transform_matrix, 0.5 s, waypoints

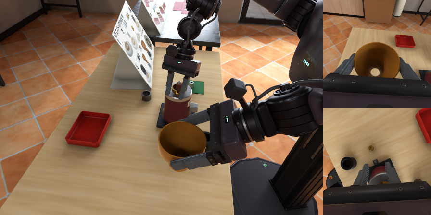R 553 -66 176, 22 30 -93, 80 -60 0, 38. L 604 228 284, 79 -25 -56, -29 -96 0, 94. Base. Camera 693 513 641, -12 -74 -67, -99 15 2
right matrix: 0.556 0.801 0.220 0.553 0.745 -0.598 0.297 -0.066 0.369 -0.001 -0.929 0.176; gripper: 0.038
left matrix: 0.531 -0.295 0.794 0.604 -0.163 -0.956 -0.246 0.228 0.831 0.001 -0.556 0.284; gripper: 0.094
base: 0.000 0.000 0.000

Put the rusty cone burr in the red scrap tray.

right matrix: 0.371 0.816 0.444 0.506 0.522 -0.578 0.627 -0.154 0.768 -0.001 -0.640 0.207
left matrix: 0.532 -0.294 0.794 0.604 -0.162 -0.956 -0.245 0.228 0.831 0.002 -0.556 0.284; gripper: 0.088
